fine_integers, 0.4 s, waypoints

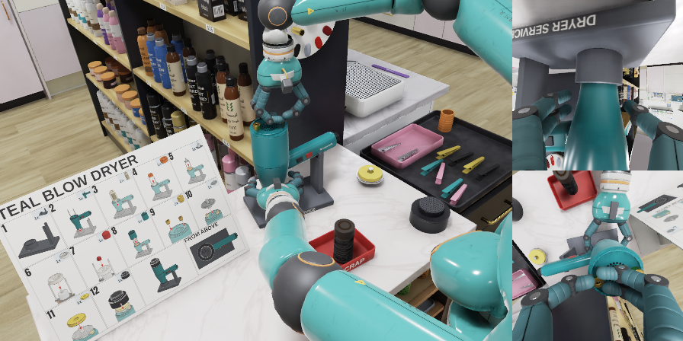R 550 -329 247, 1 1 -100, 78 63 1, 5, tips 0 -12 129, 12 7 129, -12 13 131. L 571 -312 85, 50 -80 -34, 85 53 1, 74, tips 0 46 145, 12 -45 147, -12 -45 147. Base. Camera 197 410 735, 40 -69 -60, -89 -45 -8
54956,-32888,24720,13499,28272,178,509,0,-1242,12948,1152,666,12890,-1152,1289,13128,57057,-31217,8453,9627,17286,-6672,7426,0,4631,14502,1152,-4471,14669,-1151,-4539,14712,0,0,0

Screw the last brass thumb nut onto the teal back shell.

54945,-32901,24716,13471,28241,157,0,0,-948,12814,1152,689,12902,-1152,772,12957,57079,-31234,8460,9627,17287,-6672,7452,0,4655,14501,1152,-4509,14670,-1151,-4501,14712,-21,-11,0
